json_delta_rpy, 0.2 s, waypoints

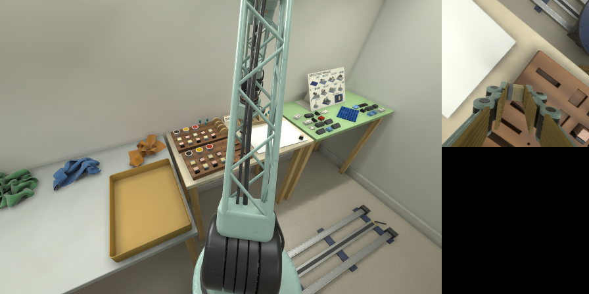R 217 -647 87, 0 -2 -100, 18 98 -2, 28. Base. Camera 14 134 738, 31 -68 -67, -91 -41 0

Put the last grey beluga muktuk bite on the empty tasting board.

{"arm": {"position": {"x": 23.9, "y": 30.3, "z": 0.0}, "rotation": {"roll": 0.7, "pitch": -0.3, "yaw": 19.6}}, "base": {"forward": -0.1, "left": 0.0, "turn_left": 0.0}}
